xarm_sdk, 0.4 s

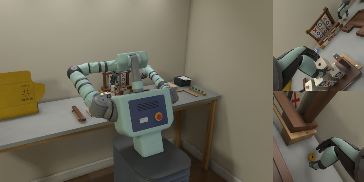R 773 -362 837, 0 1 -100, 95 31 0, 41, tips 13 12 105, 18 66 106, 4 66 105. L 488 -12 983, 0 0 -100, -100 2 0, 33, tips 13 -16 104, 18 -62 105, 3 -62 105. Base. Camera -990 629 1526, 82 -46 -34, -48 -88 2
right.set_servo_cartesian([773.4, -362.2, 837.1, 179.9, -0.4, 107.8])
right.set_gripper_position(435)
right.move_thumb(12.5, 12.3, 104.6)
right.move_index(18.0, 66.0, 105.6)
right.move_middle(3.5, 66.2, 105.3)
left.set_servo_cartesian([488.1, -11.6, 983.5, 180.0, 0.1, -91.1])
left.set_gripper_position(353)
left.move_thumb(12.8, -15.9, 104.3)
left.move_index(17.8, -62.1, 105.2)
left.move_middle(3.1, -61.8, 105.0)
base.move(0.0, 0.0, 0.0)

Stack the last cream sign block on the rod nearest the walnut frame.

right.set_servo_cartesian([773.3, -362.1, 837.3, 179.9, -0.4, 107.8])
right.set_gripper_position(431)
right.move_thumb(12.4, 12.5, 104.6)
right.move_index(17.2, 66.2, 105.6)
right.move_middle(3.5, 66.2, 104.9)
left.set_servo_cartesian([488.7, -11.7, 969.0, 180.0, 0.2, -91.1])
left.set_gripper_position(197)
left.move_thumb(13.2, -27.0, 102.2)
left.move_index(17.5, -55.3, 104.1)
left.move_middle(3.3, -57.0, 104.3)
base.move(-0.1, 0.0, 0.0)
